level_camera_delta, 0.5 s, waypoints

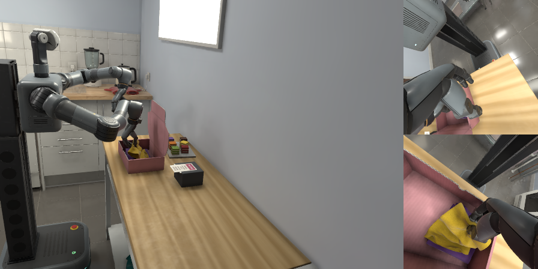R -328 614 1522, 42 88 20, -86 46 -21, 0, tips 16 45 120, 24 58 124, 6 58 123, -13 54 121. L -444 471 1722, 43 90 6, 68 -36 64, 59, tips 17 -9 124, 27 -84 125, 6 -85 124, -16 -85 121. Base. Camera 1478, 3 32 95, 100 -9 0

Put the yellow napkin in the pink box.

R496507498500497507500t505521489i499483493m500493497r500500500 L500500499500500500501t500500500i500500500m500499500r500500500 B500500500
